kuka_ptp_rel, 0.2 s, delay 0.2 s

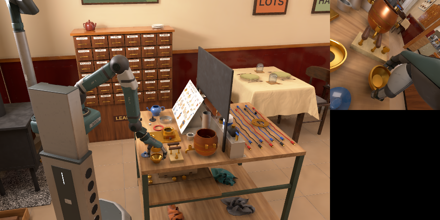R joints 82 48 128 -34 0, 141 -449 47, 0 -1 -100, 15 -99 1, 70, tips 15 4 125, 21 89 126, 4 89 125. Torso joints 703. Base. Camera -1069 -942 974, 85 31 -43, 33 -94 -1

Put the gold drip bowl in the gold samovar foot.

PTP_REL {A1 0.03, A2 -1.48, A3 0.59, A4 0.90, A5 -0.02}
GRIP(54.7)
